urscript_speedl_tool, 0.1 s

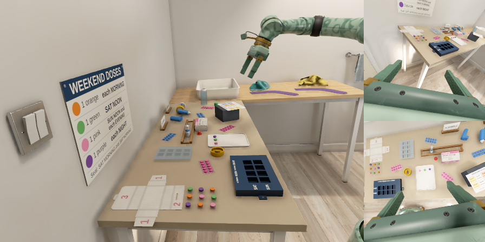R 277 163 1022, -47 88 -1, -2 0 100, 110. L 364 348 331, -65 39 65, 70 0 71, 110. Base. Camera 1283, -3 34 94, 100 8 0

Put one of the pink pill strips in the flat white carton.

speedl(in_tool([0.010, 0.070, -0.043, -0.19, 0.02, 0.39]), a=5) # right
rq_move(0) # right
speedl(in_tool([0.000, 0.000, 0.000, 0.00, 0.00, 0.00]), a=5) # left
rq_move(0) # left
set_base([0.000, 0.000, 0.00])
